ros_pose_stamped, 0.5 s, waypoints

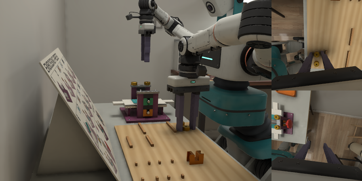R 314 -326 991, 0 0 -100, 1 -100 0, 60. L 281 169 821, 0 0 -100, 98 19 0, 38. Base. Camera 602 976 1122, -18 -96 -21, -98 18 2
right_pose: {position: {x: 0.3138, y: -0.3264, z: 0.9911}, orientation: {x: -1.000, y: -0.004, z: 0.002, w: 0.002}}
right_gripper: {position: 0.0599}
left_pose: {position: {x: 0.2810, y: 0.1686, z: 0.8211}, orientation: {x: -0.638, y: -0.770, z: 0.000, w: 0.000}}
left_gripper: {position: 0.0377}
base: {forward: 0.0000, left: 0.0000, turn_left: 0.000}

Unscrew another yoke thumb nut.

right_pose: {position: {x: 0.3139, y: -0.3262, z: 0.9912}, orientation: {x: -1.000, y: -0.004, z: 0.002, w: 0.002}}
left_pose: {position: {x: 0.2833, y: 0.1653, z: 0.8543}, orientation: {x: -0.658, y: -0.753, z: 0.000, w: 0.001}}
base: {forward: 0.0001, left: 0.0000, turn_left: 0.000}
